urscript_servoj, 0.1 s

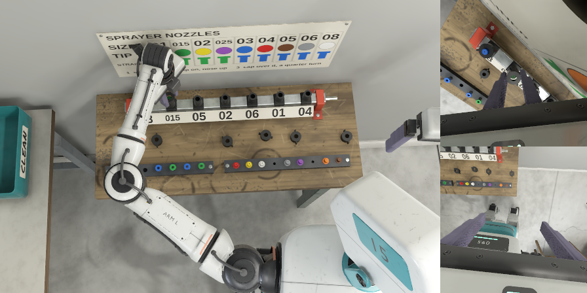R joints 152 22 -96 80 -34 115 -112, 300 -100 494, 0 0 -100, 0 -100 0, 128. L joints 99 62 -98 74 94 -92 69, 508 465 125, -1 0 -100, 84 -54 -1, 30. Torso joints 387. Base. Camera 46 279 1399, 25 2 -97, 6 -100 -1
servoj([2.6489, 0.3910, -1.6684, 1.3929, -0.5899, 2.0118, -1.9545]) # right
rq_move(0) # right
servoj([1.7284, 1.0801, -1.7051, 1.2877, 1.6383, -1.6023, 1.2061]) # left
rq_move(194) # left
set_torso([0.387])
set_base([0.000, 0.000, 0.0000])

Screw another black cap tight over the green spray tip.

servoj([1.7224, 1.0821, -1.7055, 1.2875, 1.6369, -1.5956, 1.2039]) # left
rq_move(214) # left
set_base([0.000, 0.000, 0.0004])
